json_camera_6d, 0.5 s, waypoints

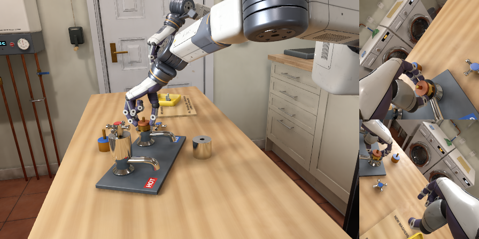R -66 -200 1015, 4 94 35, -86 21 -46, 30, tips 15 15 124, 15 77 125, 6 44 74, -10 40 66, -22 39 60. L -106 5 813, 2 95 32, 97 5 -22, 31, tips 15 -22 124, 24 -68 125, 6 -67 126, -10 -43 56, -22 -42 51. Base. Camera 368, -4 -94 -35
{"right": {"position": [-0.066, -0.200, 1.015], "rotation": [0.505, 0.281, -0.816, -0.862, 0.207, -0.462], "gripper": 0.030, "thumb": [0.015, 0.015, 0.124], "index": [0.015, 0.077, 0.125], "middle": [0.006, 0.044, 0.074], "ring": [-0.010, 0.040, 0.066], "little": [-0.022, 0.039, 0.060]}, "left": {"position": [-0.106, 0.005, 0.813], "rotation": [0.223, -0.313, 0.923, 0.975, 0.047, -0.219], "gripper": 0.031, "thumb": [0.015, -0.022, 0.124], "index": [0.024, -0.068, 0.125], "middle": [0.006, -0.067, 0.126], "ring": [-0.010, -0.043, 0.056], "little": [-0.022, -0.042, 0.051]}, "base": [0.000, 0.000, 0.000]}

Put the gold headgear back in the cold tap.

{"right": {"position": [-0.066, -0.200, 1.015], "rotation": [0.505, 0.281, -0.816, -0.862, 0.207, -0.462], "gripper": 0.030, "thumb": [0.015, 0.015, 0.124], "index": [0.015, 0.077, 0.125], "middle": [0.006, 0.044, 0.074], "ring": [-0.010, 0.040, 0.066], "little": [-0.021, 0.039, 0.060]}, "left": {"position": [-0.136, -0.032, 0.797], "rotation": [0.220, -0.324, 0.920, 0.975, 0.042, -0.218], "gripper": 0.069, "thumb": [0.015, -0.004, 0.124], "index": [0.024, -0.089, 0.125], "middle": [0.006, -0.089, 0.126], "ring": [-0.010, -0.040, 0.064], "little": [-0.021, -0.039, 0.057]}, "base": [0.000, 0.000, 0.000]}
